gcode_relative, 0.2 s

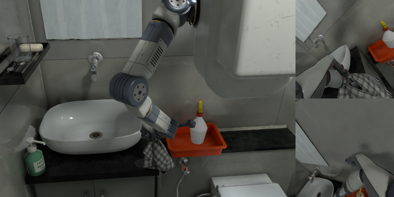R 442 -40 1417, -2 75 -66, 100 -3 -6, 96, tips 15 -12 123, 21 106 124, 4 106 125, -13 107 122, -28 104 102. L 178 227 872, 31 10 -94, -92 -23 -33, 0, tips 14 -39 125, 22 -50 126, 5 -50 126, -12 -47 122, -28 -49 109. Camera -772 342 1544, 88 -8 -46, -10 -100 0

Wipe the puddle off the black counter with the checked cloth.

T2 G91 G1 X-5.4 Y31.9 Z-26.5 A0.4 B-0.1 C4.8 S0.0
